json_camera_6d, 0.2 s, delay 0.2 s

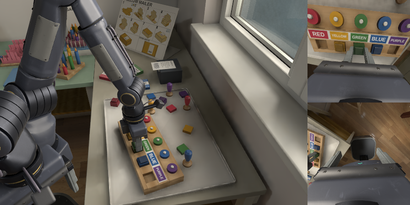R -204 200 453, 2 77 63, -64 50 -59, 110. L -58 140 820, 2 77 64, 35 59 -73, 32. Base. Camera 688, -2 -77 -63
{"right": {"position": [-0.204, 0.200, 0.453], "rotation": [0.770, 0.393, -0.503, -0.638, 0.496, -0.589], "gripper": 0.110}, "left": {"position": [-0.058, 0.140, 0.820], "rotation": [0.936, -0.239, 0.258, 0.351, 0.589, -0.727], "gripper": 0.032}, "base": [0.000, 0.000, 0.000]}

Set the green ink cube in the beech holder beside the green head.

{"right": {"position": [-0.204, 0.200, 0.453], "rotation": [0.770, 0.392, -0.503, -0.638, 0.497, -0.589], "gripper": 0.110}, "left": {"position": [-0.057, 0.150, 0.828], "rotation": [0.936, -0.240, 0.259, 0.352, 0.589, -0.727], "gripper": 0.026}, "base": [0.000, 0.000, 0.000]}
